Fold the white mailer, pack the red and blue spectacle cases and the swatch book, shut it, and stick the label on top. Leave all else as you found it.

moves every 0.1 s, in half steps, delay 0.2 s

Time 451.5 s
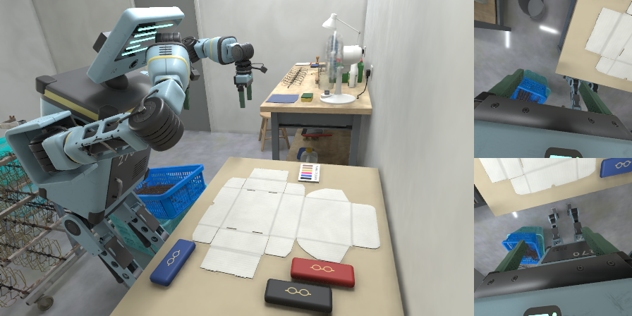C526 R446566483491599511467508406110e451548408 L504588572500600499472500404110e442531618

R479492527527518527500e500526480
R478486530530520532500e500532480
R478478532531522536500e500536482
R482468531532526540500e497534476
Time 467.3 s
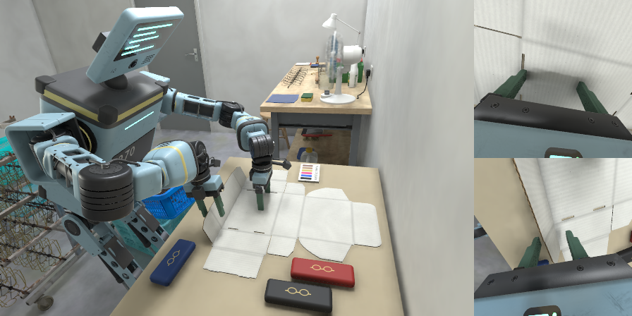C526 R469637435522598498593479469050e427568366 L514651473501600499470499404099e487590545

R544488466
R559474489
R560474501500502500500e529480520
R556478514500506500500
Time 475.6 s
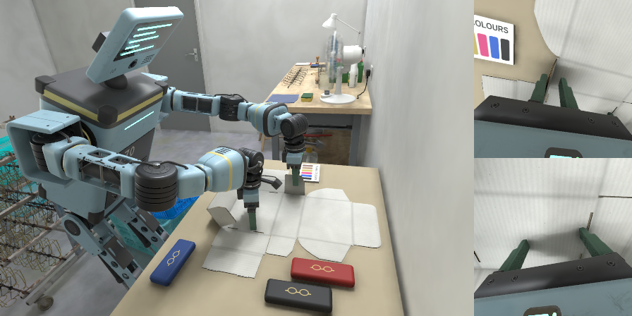C526 R502649449501600501496501400099e448580396 L544640481505600498472499404014e489580537

L504504501
hold
L504502499500500502486
hold
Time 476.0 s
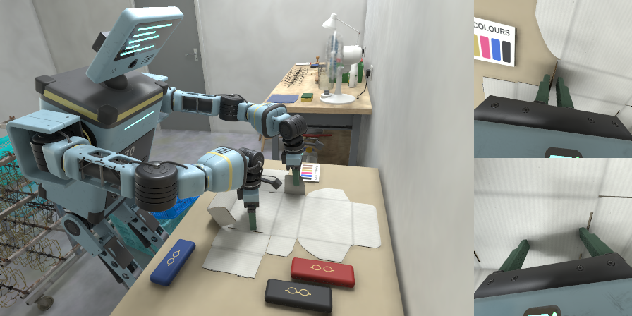C526 R502649449501600501496501400099e448580396 L545640481507600498472500404014e489581538

hold
hold
hold
hold
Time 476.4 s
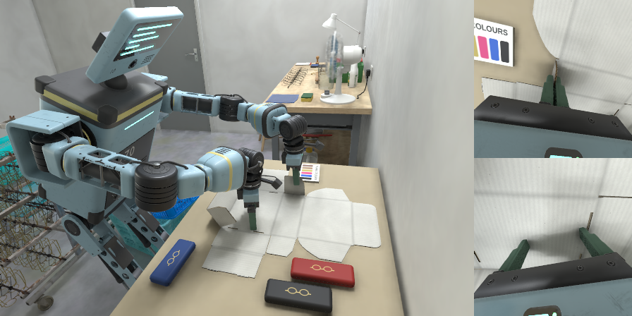C526 R502649449501600501496501400099e448580396 L544640480506600497471499404002e489581537

L487490513501498496507e505492542
L466478522500498490500
L450476526498498492500
L446482522500498492500
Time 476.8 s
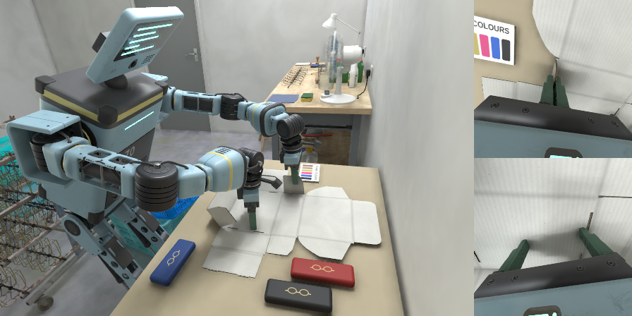C526 R502649450500600501498501400099e448580396 L541638482511599496471499404003e490580546

L443494521501500494500
L441504519501502494500
L443518519501502494500
L447530518501500494500e493512541
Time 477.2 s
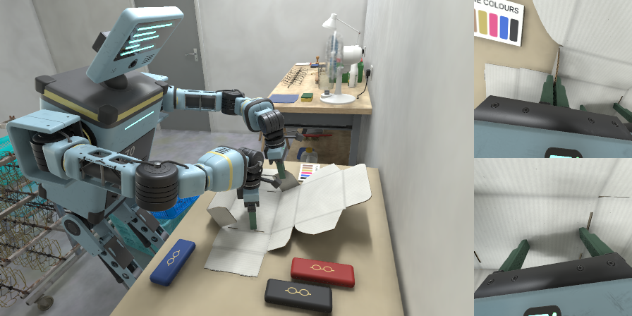C526 R502649450500600501499501400099e448580396 L530635486518598493472499404003e489581560

L454544516501500496500e492514530
L462554515
L476560510502500502500
L489560507
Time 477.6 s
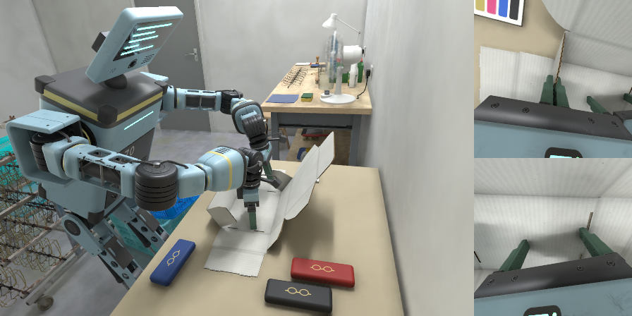C526 R502649450501600501499501400099e448580396 L519641488524597492472499404003e487584567

L499560504
L505556503
L506548501
L508536500
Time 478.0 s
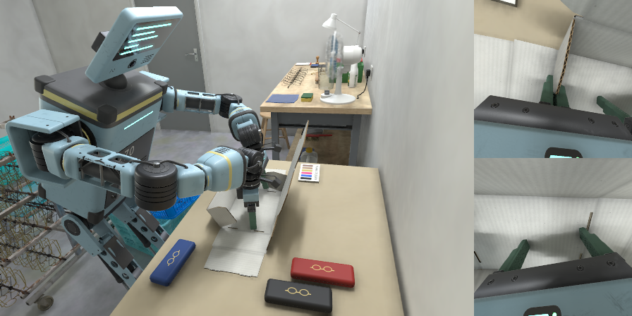C526 R502649450501600501499501400099e448580396 L517650489524597492471499404003e486589568

hold
hold
R499518494 L503530503502500502490
R498500492498504500484 L499528506
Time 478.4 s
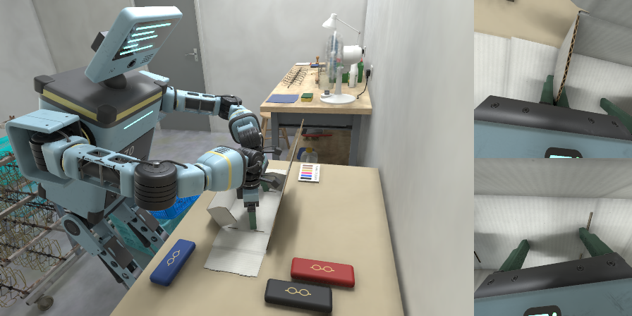C526 R502649450501600501498501400099e448580396 L517651489524597492471499404003e486589567

R502470491498510490500e495472479
R508438490499516478469
R510424492500518473500
R514432491501516475479
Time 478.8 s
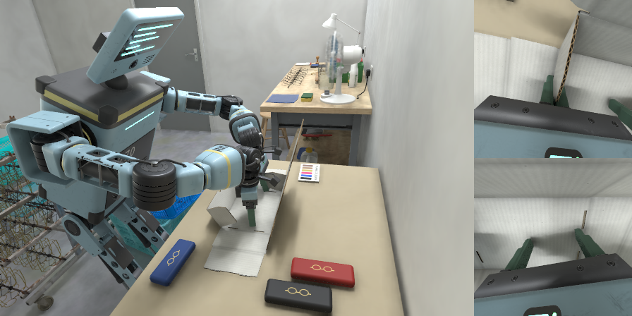C526 R502642448509600500492500400069e447575392 L517651489523597492471499404003e486589568

R518442488499514478500
R519446485500514480479 L499528506
R517450484500512482500e487470480
R519450483500512480478e488468482
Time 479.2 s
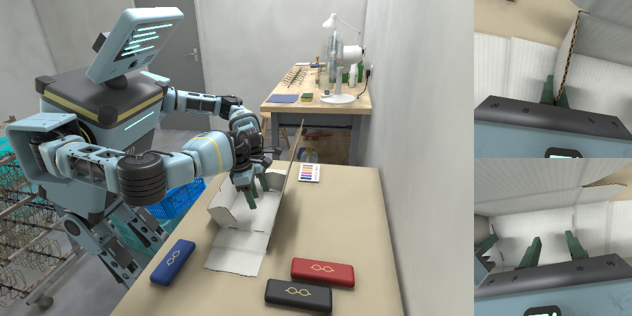C526 R505629446526596498481503402034e444569386 L517651489523597492471499404002e486589568

R521452483500512480500
R523454483500512480484
R536448476501510475500
R553446470502506473500
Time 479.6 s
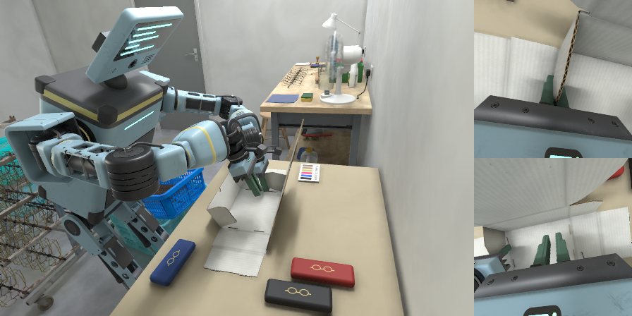C526 R509617442541591494473506404000e441563383 L517651489523597492471499404002e486589568

R576464466508502480500e494494493
R581490467514500491500
R521514475521498501500
R447528483527496510500
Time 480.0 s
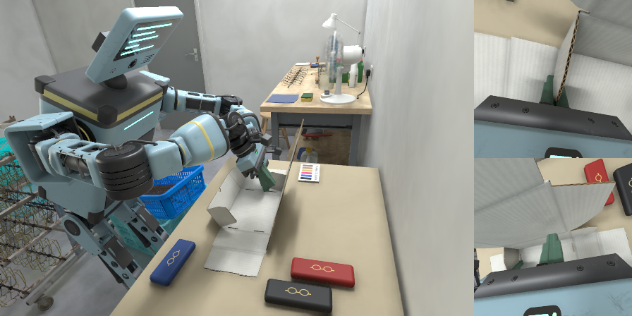C526 R523609435553585498471516406000e440562381 L517651489523597492471499404002e486589568

R421536477531494511500
R431540466531492511500
R449546454531490511500e429534438
R465548446533490511500
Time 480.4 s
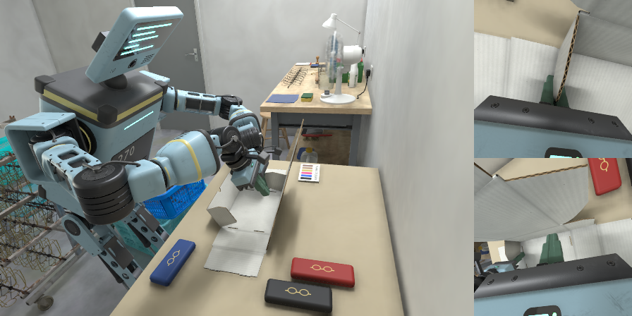C526 R510616429547586519473534410000e427569367 L517651489523597492471499404002e486589568

R472550441533490511500
R474548438533490511500
R476548440533490511500
R481550441531488511500
